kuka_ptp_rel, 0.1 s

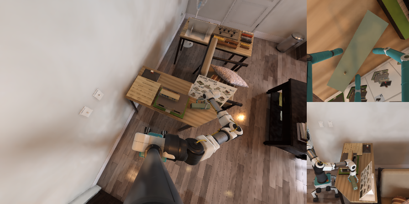R joints 51 59 -72 83 72 -71 15, 550 -473 50, 0 0 -100, 99 15 0, 86, tips 0 -50 199, 43 25 199, -43 25 199. Torso joints 510. Base. Camera 31 0 1213, 35 8 -93, 20 -98 -1

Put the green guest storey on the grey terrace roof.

GRIP(78.7)
SET_thumb({thumb_x 0.0, thumb_y 4.1, thumb_z 0.0})
SET_index({index_x -3.7, index_y -2.0, index_z 0.0})
SET_middle({middle_x 4.3, middle_y -2.1, middle_z 0.1})
